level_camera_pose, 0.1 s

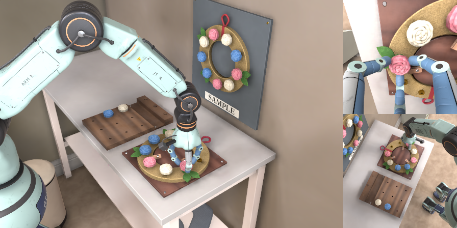R 34 756 858, 0 100 0, -9 0 100, 37, tips 0 -27 146, 24 13 146, -21 13 146. Base. Camera 790, -1 55 84, 100 2 0
R509689465500600500491500600037t500500500i500500500m500500500 B500500500

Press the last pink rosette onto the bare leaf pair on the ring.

R509689465500600500491500600022t500507498i490494496m508494497
